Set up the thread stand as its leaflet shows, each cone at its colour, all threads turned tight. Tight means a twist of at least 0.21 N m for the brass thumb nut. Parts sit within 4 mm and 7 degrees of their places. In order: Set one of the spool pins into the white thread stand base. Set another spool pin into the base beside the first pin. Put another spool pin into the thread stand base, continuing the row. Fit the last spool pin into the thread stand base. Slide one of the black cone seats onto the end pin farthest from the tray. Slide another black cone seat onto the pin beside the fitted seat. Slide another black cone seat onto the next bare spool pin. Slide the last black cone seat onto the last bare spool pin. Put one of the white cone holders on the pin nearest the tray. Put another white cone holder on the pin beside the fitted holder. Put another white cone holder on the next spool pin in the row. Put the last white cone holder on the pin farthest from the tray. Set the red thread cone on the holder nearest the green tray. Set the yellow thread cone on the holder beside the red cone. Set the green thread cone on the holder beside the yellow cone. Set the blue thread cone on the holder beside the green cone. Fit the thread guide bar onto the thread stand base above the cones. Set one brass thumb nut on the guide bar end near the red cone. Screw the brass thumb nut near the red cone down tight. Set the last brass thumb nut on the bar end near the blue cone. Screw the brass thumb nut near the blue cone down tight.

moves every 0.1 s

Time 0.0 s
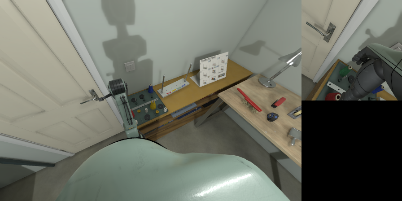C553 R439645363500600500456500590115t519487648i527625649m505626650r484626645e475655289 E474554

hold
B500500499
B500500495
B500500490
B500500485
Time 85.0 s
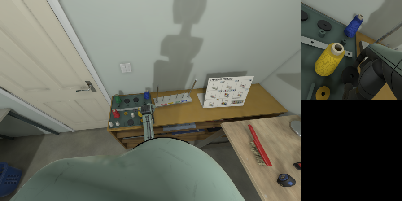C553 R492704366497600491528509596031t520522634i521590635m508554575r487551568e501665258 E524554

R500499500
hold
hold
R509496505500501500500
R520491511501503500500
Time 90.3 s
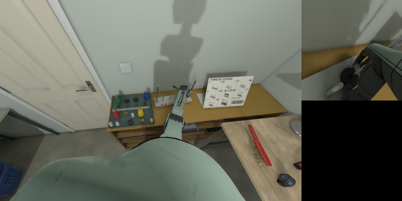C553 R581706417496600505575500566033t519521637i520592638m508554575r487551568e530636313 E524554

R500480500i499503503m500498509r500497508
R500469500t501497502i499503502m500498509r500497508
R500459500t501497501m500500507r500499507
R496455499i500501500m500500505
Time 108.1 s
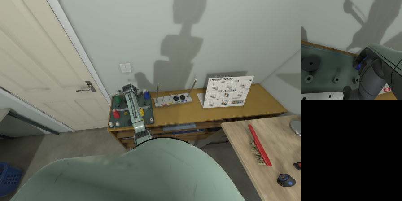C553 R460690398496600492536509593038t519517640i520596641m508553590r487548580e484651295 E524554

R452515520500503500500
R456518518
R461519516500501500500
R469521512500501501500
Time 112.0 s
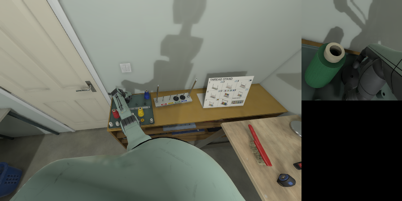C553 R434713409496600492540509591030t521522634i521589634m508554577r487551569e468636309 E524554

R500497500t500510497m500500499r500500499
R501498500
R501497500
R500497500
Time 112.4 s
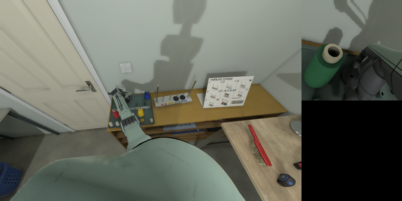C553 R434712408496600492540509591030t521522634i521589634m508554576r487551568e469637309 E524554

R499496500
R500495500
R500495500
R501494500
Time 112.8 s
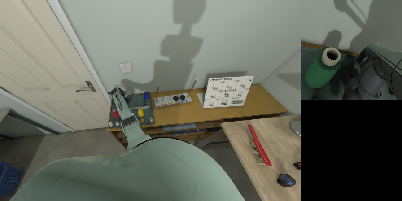C553 R434710408496600492540509591030t521522634i521589634m508554576r487551568e469637309 E524554

R500492500
R500490500
R500490499
R500491500
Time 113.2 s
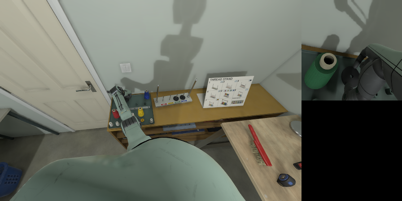C553 R434706408496600492540509591030t521522634i521589634m508554576r487551568e469638308 E524554

R500492500
hold
hold
hold
R500499500
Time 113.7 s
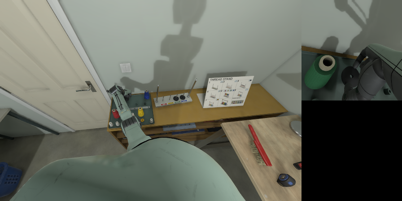C553 R434704408496600492540509591030t521522634i521589634m508554576r487551568e469638308 E524554

R502499499
R510496496500499500500
R519491493500498500500
R529487489501497500500
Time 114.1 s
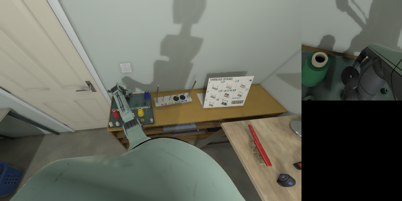C553 R439702407496600492538509592030t521522634i521589634m508554576r487551568e472641305 E524554

R537484486501496500500
R542482483500495500500
R546481482500494501500
R547482482500494501500
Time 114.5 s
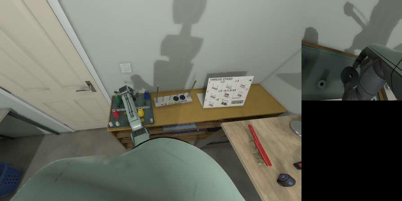C553 R456694400496600494531507595030t520522633i521589634m508554576r487551568e484651295 E524554

R547482481501493500500
R547483480501493500500
R547485479500493500500
R548487477500492501500
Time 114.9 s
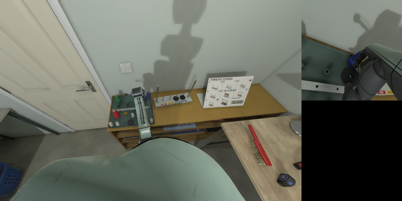C553 R477687391496600495521506598030t520522633i521589634m508554576r487551568e494658285 E524554

R548489476501492501500
R548491476501492500500
R548491477500492500500
R549492480500491501500
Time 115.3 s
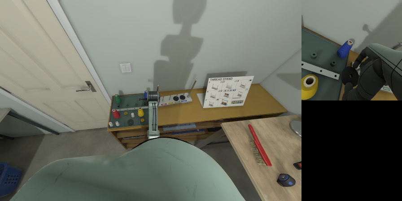C553 R498682381495600497508504600030t520522633i521589634m508554576r487551568e502661275 E524554

R550492484501491501500
R549492496501492500500
R547491510500492500500
R542492525500492500500
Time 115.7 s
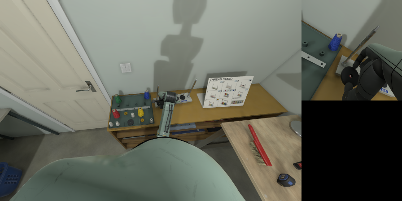C553 R520678379494600497494502600030t520522633i521589634m508554576r487551568e510661277 E524554

R538494535501493500500
R535495540501494500500
R532496542501494500500
R529499540501495500500
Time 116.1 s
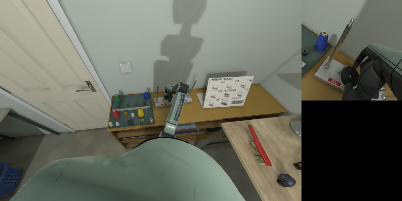C553 R536676395494600497483501599030t520522633i521589634m508554576r487551568e521652294 E524554

R525503537502497500500
R519509530502498500500
R513514522
R507516512
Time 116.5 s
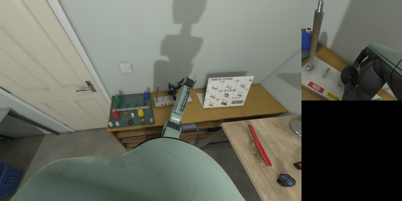C553 R545680409493600498479500598030t520522633i521589634m508554576r487551568e527643305 E524554

R502514503
R499509500
hold
hold
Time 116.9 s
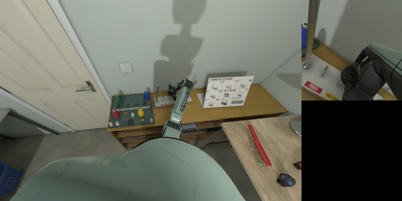C553 R546684410493600499480500598030t520522633i521589634m508554576r487551568e527643305 E524554

hold
R500504500
R501507500
R501509501
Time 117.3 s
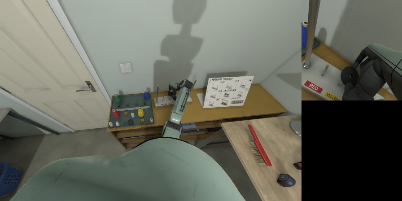C553 R546685410493600499480500598030t520522633i521589634m508554576r487551568e527644304 E524554

R500509501
R500512500
R500515500
R500522500
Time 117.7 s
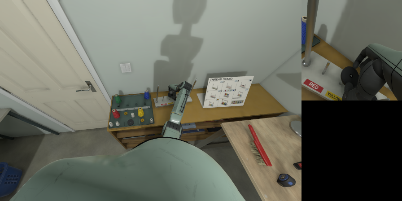C553 R546691410493600499480500598030t520522633i521589634m508554576r487551568e527644304 E524554

R500529500
R500530499
R500526500
R500520500
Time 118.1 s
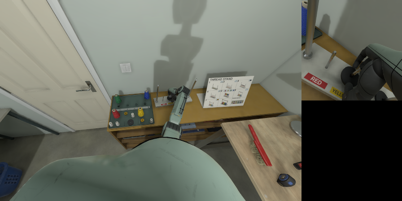C553 R546703410493600499480500598030t520522633i521589634m508554576r487551568e527644303 E524554

R500514500
R500508500
R500504500
hold
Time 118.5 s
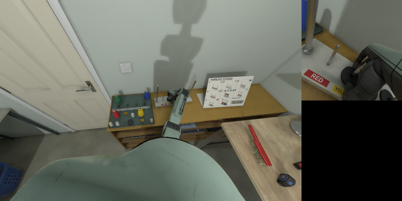C553 R546708411493600499480500598030t520522633i521589634m508554576r487551568e527644304 E524554

hold
hold
hold
Rt501505499i501496499
R500499500t501500500i500499500
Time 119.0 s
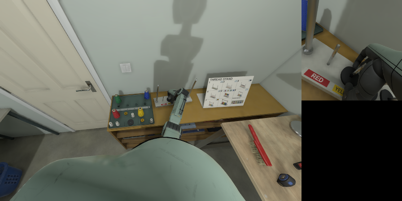C553 R546708410493600499480500598030t520522633i521589634m508554576r487551568e527644304 E524554

R500498500t500499501i500501501
R500498500t498499502i499501502
R500497500t498499503i499502503
R500494500t499497505i499505506m500499506r500498505
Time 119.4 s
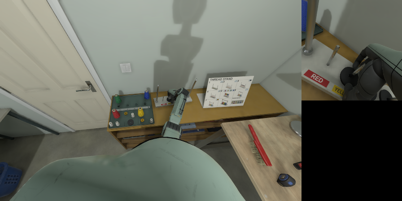C553 R546707411493600499480500598032t520521635i521590636m508554576r487551568e527644304 E524554

R500488499t499497504i499505505m500498509r500499506
R500480499t499497503m500498509r500499508
R500468500t499498501m500500507r500499507
R499460500t501498501m500501505
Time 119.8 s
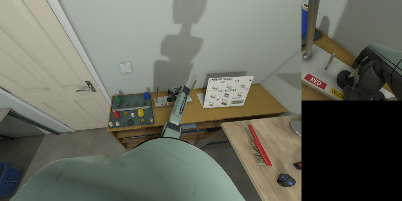C553 R546698410493600499480499598036t519518639i520595641m508552586r487549576e527645303 E524554

R498459498499502500500i500501500r500499503
R494463494499504500500
R485474484499507500500r500500501
R477486474498510500500
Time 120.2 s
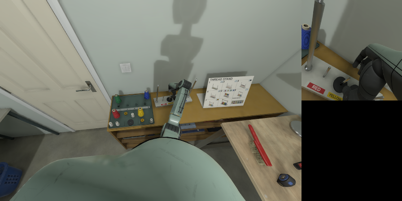C553 R543682407494600499486500599039t520516640i520596641m508553589r487549579e524647301 E524554

R470495466498512500500
R466500462498513500500
R463505460498514500500
R462507460498515500500
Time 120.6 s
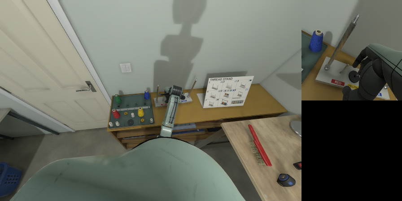C553 R529681391494600499507502600039t520516640i520596641m508553589r487549579e513657285 E524554

R461507462497516500500
R460508463497516500500
R458509465497515500500
R457509467497515500500
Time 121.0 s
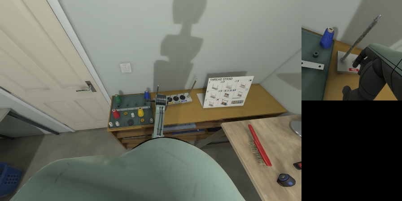C553 R511684374494600497531504595039t520516640i520596641m508553589r487549579e504663268 E524554

R456509469498516500500
R455509470498516500500
R455509471497515500500
R455509471497515500500
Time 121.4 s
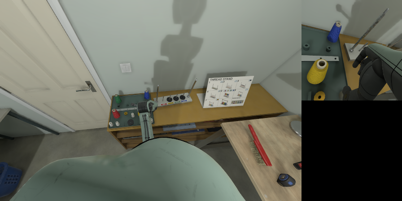C553 R492687361493600497553506585039t520516640i520596641m508553589r487549579e500665258 E524554

R454510472497515500500
R453511474498514500500
R451512478498513500500
R451514482497513500500
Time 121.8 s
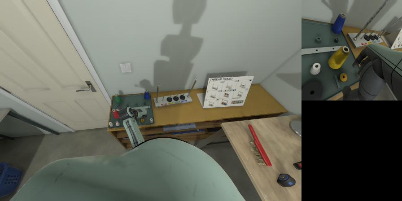C553 R471692349493600497571507570039t520516640i520596641m508553589r487549579e496665257 E524554

R454517491497512500500
R458519499498510500500
R468521505498506501500
R480521509
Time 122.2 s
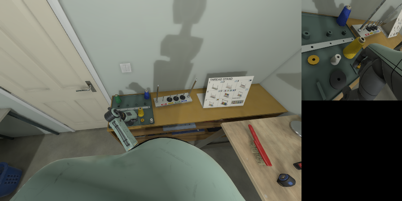C553 R454700347493600495581508559039t520516640i520596641m508553589r487549579e488663264 E524554

R490518507
R497514502
R500509500
hold
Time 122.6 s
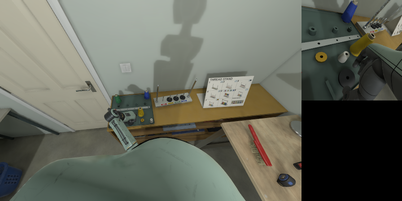C553 R451707349493600494580509559039t520516640i520596641m508553589r487549579e486662265 E524554

hold
R501507499
R501513499
R501512499
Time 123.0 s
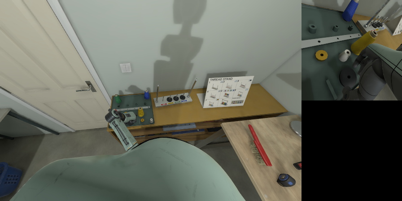C553 R451710349493600494580509559039t520516640i520596641m508553589r487549579e487663265 E524554

R500509500501499500500
R500506500
hold
R500503500i500500501
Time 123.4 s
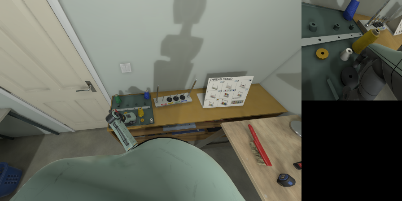C553 R451712349493600496580508559039t520516640i520596640m508553589r487549579e487663264 E524554

hold
hold
R500506499t500501497i500499498
R500508499t500502500i500499500
R499509499t500506499i501494499m500500498r500500498
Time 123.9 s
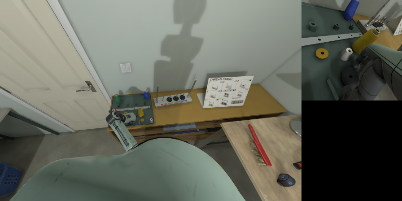C553 R451712349493600496580507559037t520518639i520595638m508553589r487549579e487663264 E524554

R499508499t500510498i501490499m500500496r500500496
Rt501511497i502488498
Rt501507498i501492499m500500496r500500496
Rt500501499i500497500m500500496r500500497
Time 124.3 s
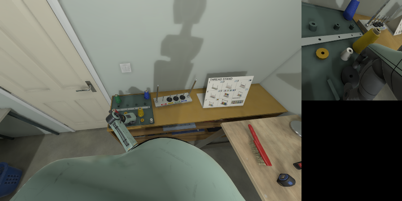C553 R451713349493600496580508559029t520523637i521590637m508553584r487549575e487663264 E524554

Rt500499500i500499501m500500496r500500497
Rm500500497r500501498
Rt501502499i500499500
Ri500499499r500501499
Rt501503498m500500501
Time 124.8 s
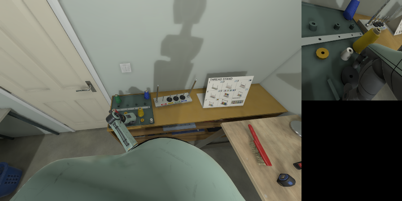C553 R451713349493600496580508559031t520522636i521591636m508553581r487550572e487663264 E524554

Ri500498499r500500501
Rm500500502
Rt500502499
R500502499t500502499i500497500r500500501
Ri500497499
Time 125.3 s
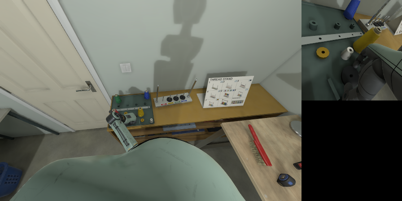C553 R451713349493600496580508560030t521523634i521591635m508553583r487550573e488663264 E524554

R500501499t500502499
R500500499
R500498500
hold
R500498500t501503499i501497499
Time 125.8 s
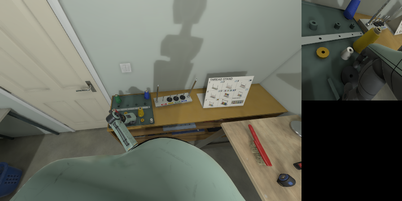C553 R451713349493600495580509560030t520522634i521590634m508553583r487550573e488663264 E524554

R500497500t501504499i501496499m500500499r500500499
R500496500i501495499
R500496500t500505498m500500498r500500498
R500496500t500506498i500494498m500500498
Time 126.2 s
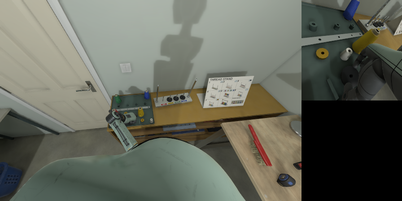C553 R451711349493600495580509559030t521522634i522590634m508553582r487550572e488663264 E524554

R500495500t500507498m500500498r500501498
R500493500t501508498i501493498m500501498r500501498
R500492500t501509498i501493498m500501498
R500491500t501510497i501492498m500501498r500501498
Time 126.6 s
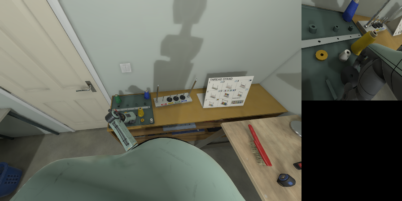C553 R451709349493600495580509560030t521522634i522589633m508554579r487551570e487663264 E524554

R500490500
R500490500m500500498r500501498
R500492500
R500496500
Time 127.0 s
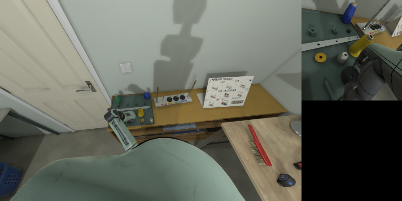C553 R451704349493600495580509560030t521522633i521589633m508554577r487552568e487663265 E524554

hold
hold
R507494495500498500500
R516487490500495500500
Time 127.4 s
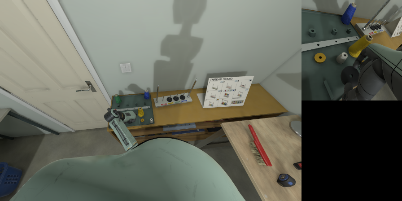C553 R452703348493600495579509561030t521522633i521589633m508554577r487552568e488663264 E524554

R527482490501492500500
R536479493501489500500
R542479503501487500500
R545482514501485500500
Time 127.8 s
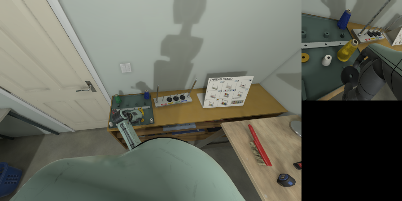C553 R467694346493600495568508573030t521522633i521589633m508554577r487552568e496665256 E524554

R545485520502484500500
R544487523502485500500
R543488524502485500500
R543489525502484500500
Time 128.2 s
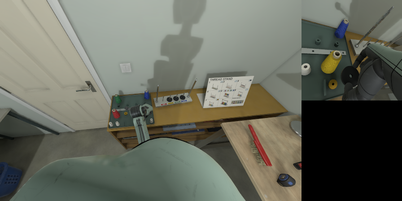C553 R487688355493600495549508587030t521522633i521589633m508554577r487552568e500665254 E524554

R543489527503484500500
R542489527503485500500
R542490528502485500500
R543490530502484500500
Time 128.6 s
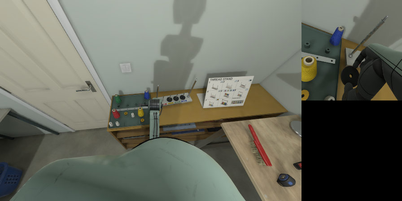C553 R506683368493600496526505596030t521522633i521589633m508554577r487552568e503664263 E524554

R542488532502483500500
R539489534502483500500
R533490539503484500500
R525490545503484500500
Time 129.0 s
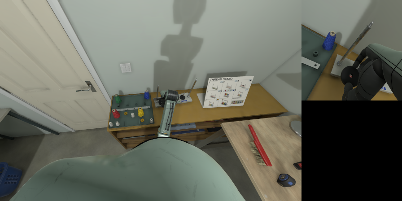C553 R523679383493600498500502600030t521522633i521589633m508554577r487552568e511659280 E524554

R516493546502485500500
R509498545502488500500
R504505537502492500500
R502512527
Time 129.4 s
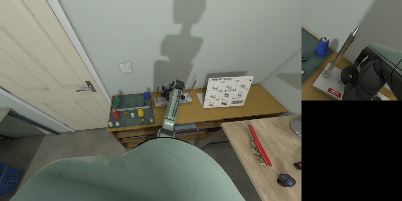C553 R528678402493600498481501598030t521522633i521589633m508554577r487552568e518650297 E524554

R500516515
R498515505
R498510500
hold
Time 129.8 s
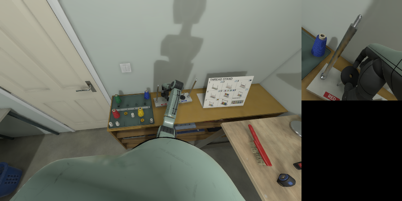C553 R529684407493600499480500598030t521522633i521589633m508554577r487552568e519649299 E524554

R499501500500500500500
hold
hold
R499503500
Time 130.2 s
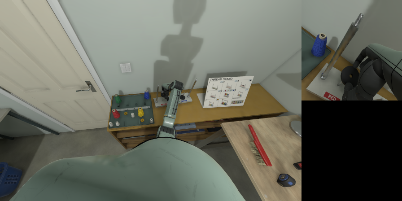C553 R528684407493600499480500598030t521522633i521589633m508554577r487552568e519649299 E524554

R499507500
R499509500
R499509500
R500512499t502510497i501492497m500500499
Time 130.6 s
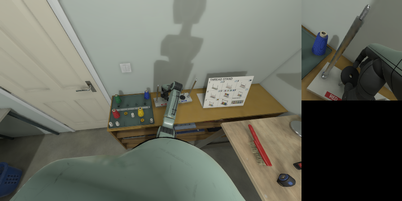C553 R528687407493600499480500598030t521522633i521589633m508554577r487552568e518650299 E524554

R500515499
R500520500
R500526500
R500529500
